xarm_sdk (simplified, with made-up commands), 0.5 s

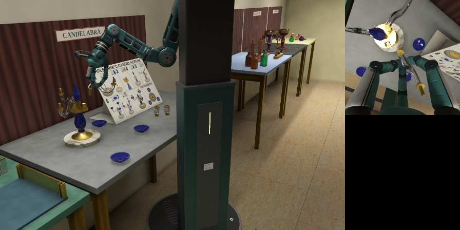R 98 444 253, 13 19 -97, 66 -75 -6, 8, tips 0 -8 149, 17 10 153, -7 4 152. Base. Camera -1264 518 587, 89 -29 -35, -31 -95 -2
arm.set_servo_cartesian([98.0, 443.6, 253.3, -176.5, -12.8, 40.5])
arm.set_gripper_position(44)
arm.move_thumb(0.0, -8.3, 148.9)
arm.move_index(17.2, 9.9, 152.6)
arm.move_middle(-7.1, 4.1, 152.3)
base.move(0.0, 0.0, 0.0)

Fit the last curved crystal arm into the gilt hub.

arm.set_servo_cartesian([62.2, 481.3, 244.3, -182.8, -7.3, 31.5])
arm.set_gripper_position(69)
arm.move_thumb(1.0, 2.2, 142.9)
arm.move_index(-16.8, -6.1, 128.6)
arm.move_middle(23.4, -5.9, 129.3)
base.move(-0.3, 0.0, 0.0)
